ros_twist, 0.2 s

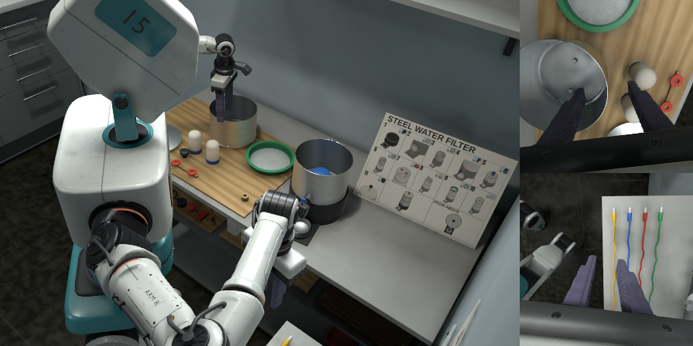R 332 -254 274, 0 0 -100, 54 -84 0, 32. L 340 578 172, 0 0 -100, -48 -88 0, 68. Base. Camera 170 -800 1119, 17 73 -66, 98 -18 5

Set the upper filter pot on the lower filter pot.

right_twist: {linear: {x: 0.000, y: 0.000, z: 0.000}, angular: {x: 0.00, y: 0.00, z: 0.00}}
right_gripper: {position: 0.032}
left_twist: {linear: {x: 0.004, y: 0.000, z: -0.030}, angular: {x: 0.00, y: 0.00, z: 0.00}}
left_gripper: {position: 0.028}
cmd_vel: {linear: {x: 0.000, y: 0.000}, angular: {z: 0.00}}
